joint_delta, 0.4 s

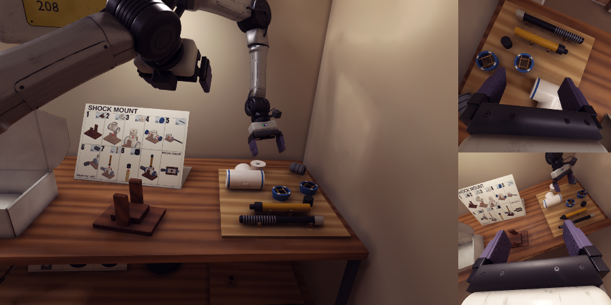R joints 47 21 -64 122 -88 67 -37, 296 78 458, -44 72 -53, 85 52 0, 94. L joints 50 86 -125 99 -103 -24 -17, 256 510 174, 60 -31 -74, -53 -85 -7, 94. Torso joints 735. Base. Camera 719 -272 539, -59 71 -39, 75 65 6

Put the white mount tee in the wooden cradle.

R499500500500500500500500 L363472536447350556540500 B500500500
